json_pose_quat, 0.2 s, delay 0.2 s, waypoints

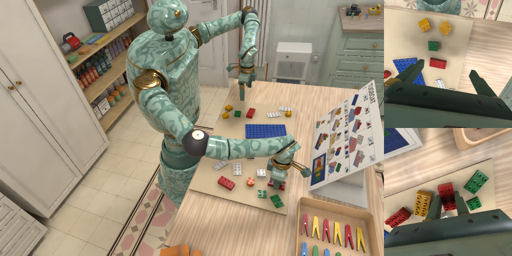R 595 -306 33, 0 0 -100, -11 -99 0, 30. L 381 132 132, 0 0 -100, 11 99 0, 110. Base. Camera 559 -859 834, -34 65 -68, 93 36 -13
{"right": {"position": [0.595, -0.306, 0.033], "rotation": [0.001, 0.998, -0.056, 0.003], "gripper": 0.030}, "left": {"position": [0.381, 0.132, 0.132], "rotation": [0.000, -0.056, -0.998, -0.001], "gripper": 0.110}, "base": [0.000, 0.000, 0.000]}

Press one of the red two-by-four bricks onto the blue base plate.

{"right": {"position": [0.590, -0.265, 0.073], "rotation": [0.001, 0.998, -0.057, 0.003], "gripper": 0.020}}
